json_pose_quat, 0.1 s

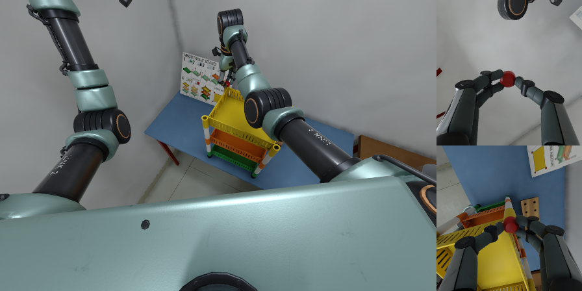R 676 -107 424, 3 -2 -100, 70 -72 3, 16, tips 0 -16 144, 12 18 145, -12 16 146. L 687 83 785, 54 -83 -15, 50 46 -73, 16, tips 0 17 144, 12 -17 146, -12 -16 145. Base. Camera 114 -5 901, 45 -5 -89, -11 -99 0
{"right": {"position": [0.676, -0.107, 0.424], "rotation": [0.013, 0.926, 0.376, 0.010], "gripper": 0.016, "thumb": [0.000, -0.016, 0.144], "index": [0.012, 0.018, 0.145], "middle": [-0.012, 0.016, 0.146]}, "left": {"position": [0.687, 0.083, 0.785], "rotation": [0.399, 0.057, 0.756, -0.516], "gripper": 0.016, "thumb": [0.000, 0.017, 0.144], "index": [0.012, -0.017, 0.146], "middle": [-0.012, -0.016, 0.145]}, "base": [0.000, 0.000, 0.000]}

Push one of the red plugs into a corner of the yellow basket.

{"right": {"position": [0.677, -0.108, 0.428], "rotation": [0.011, 0.926, 0.376, 0.006], "gripper": 0.001, "thumb": [0.000, 0.013, 0.128], "index": [0.012, -0.005, 0.135], "middle": [-0.012, -0.008, 0.135]}, "left": {"position": [0.691, 0.082, 0.784], "rotation": [0.397, 0.057, 0.757, -0.516], "gripper": 0.002, "thumb": [0.000, -0.010, 0.131], "index": [0.012, 0.008, 0.135], "middle": [-0.012, 0.008, 0.133]}}
